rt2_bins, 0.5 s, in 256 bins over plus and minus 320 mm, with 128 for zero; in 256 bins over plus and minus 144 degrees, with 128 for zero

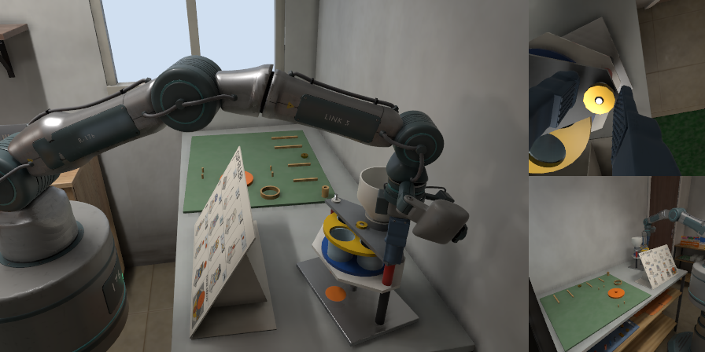R 751 -195 220, 0 0 -100, -46 -89 0, 39. Base. Camera 424 -748 733, 12 86 -49, 99 -15 -1

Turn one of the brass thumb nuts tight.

0 129 129 128 128 128 126 188 128 128 128
